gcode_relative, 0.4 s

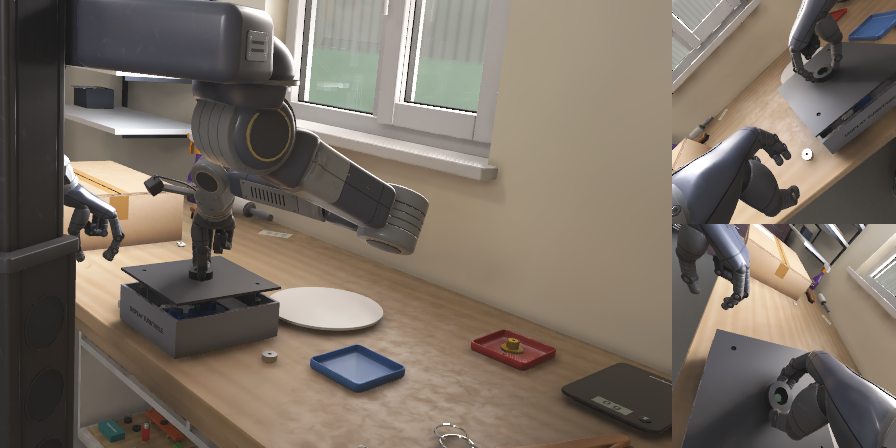R 401 9 115, 0 0 -100, 87 49 0, 34, tips 15 23 124, 24 72 125, 6 72 125, -10 43 55, -22 42 50. L 380 226 110, 0 1 -100, -82 57 1, 37, tips 15 -21 124, 24 -73 125, 6 -72 126, -10 -40 66, -21 -39 60. Base. Camera -739 -602 523, 93 29 -23, 32 -94 9

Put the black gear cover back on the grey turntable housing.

T1 G91 G1 X-0.1 Y-0.1 Z-9.0 A0.0 B0.0 C0.0 S18.9
T2 G91 G1 X0.0 Y0.0 Z0.0 A0.0 B0.0 C0.0 S36.6
